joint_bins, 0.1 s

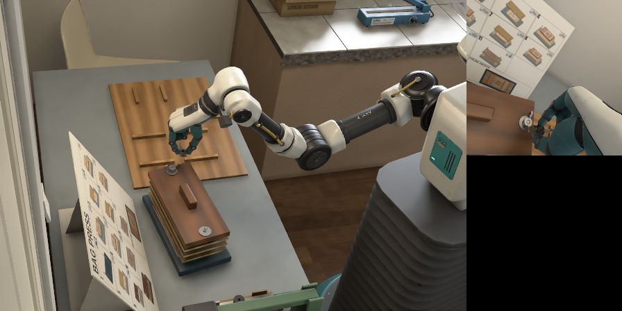R joints 69 8 74 -8 -100 15, 670 -336 184, 0 0 -100, 91 -42 0, 5, tips 16 32 123, 17 58 125, 7 45 63, -10 42 56, -22 41 51. Torso joints 242. Base. Camera 1247 706 1251, -43 -61 -67, -87 48 12

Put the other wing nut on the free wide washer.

130 120 126 127 129 121 0 128 128 128 128 128 128 128 128 128 128 128 128 128 128 128 128 128 128 128
